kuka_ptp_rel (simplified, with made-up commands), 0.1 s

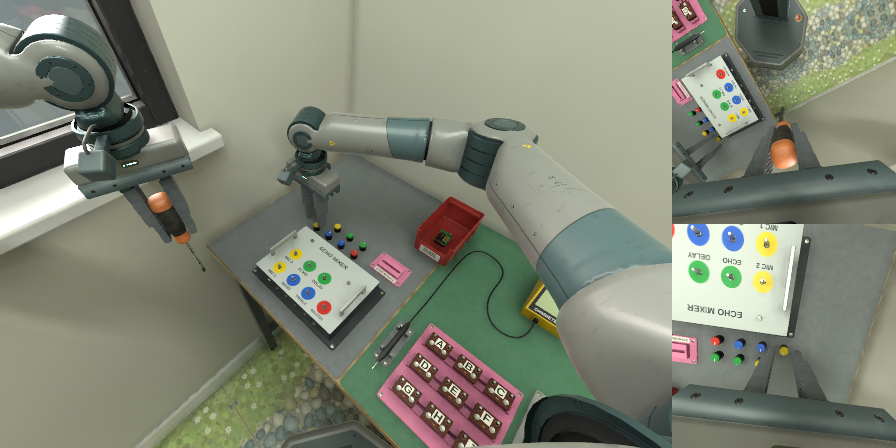R joints 78 20 -88 83 -102 87 -62, 661 -73 46, 0 0 -100, 82 57 0, 34. L joints 112 41 -103 122 -76 82 -86, 498 176 250, 1 -1 -100, -27 96 -1, 29. Torso joints 706. Base. Head -12 49. Camera 133 -15 628, 64 -14 -76, -21 -98 0

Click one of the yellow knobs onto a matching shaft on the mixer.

L: PTP_REL {A1 0.09, A2 1.68, A3 0.10, A4 0.72, A5 0.18, A6 0.23, A7 -3.04}
L: GRIP(0.0)
